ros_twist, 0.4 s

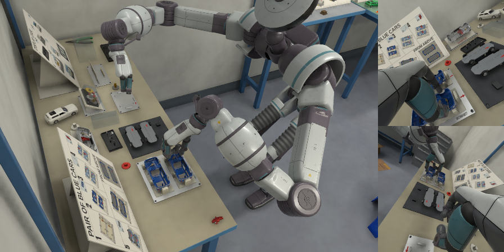R 751 -201 138, -1 0 -100, 21 98 0, 9, tips 24 38 134, 26 79 136, 9 54 93. L 683 158 63, 2 -1 -100, -100 -1 -2, 20, tips 22 -30 153, 22 -86 155, 9 -54 93. Base. Camera 1028 878 998, -35 -62 -70, -90 44 5

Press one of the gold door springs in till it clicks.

right_twist: {linear: {x: -0.043, y: 0.215, z: -0.026}, angular: {x: 0.00, y: 0.03, z: 0.14}}
right_gripper: {position: 0.026}
right_thumb: {thumb_x: -0.001, thumb_y: -0.015, thumb_z: 0.000}
right_index: {index_x: -0.002, index_y: 0.016, index_z: 0.000}
right_middle: {middle_x: 0.000, middle_y: 0.000, middle_z: 0.000}
left_twist: {linear: {x: -0.034, y: 0.076, z: 0.116}, angular: {x: 0.00, y: 0.00, z: 0.00}}
left_gripper: {position: 0.020}
left_thumb: {thumb_x: 0.000, thumb_y: 0.000, thumb_z: 0.000}
left_index: {index_x: 0.000, index_y: 0.000, index_z: 0.000}
left_middle: {middle_x: 0.000, middle_y: 0.000, middle_z: 0.000}
cmd_vel: {linear: {x: 0.000, y: 0.000}, angular: {z: 0.000}}
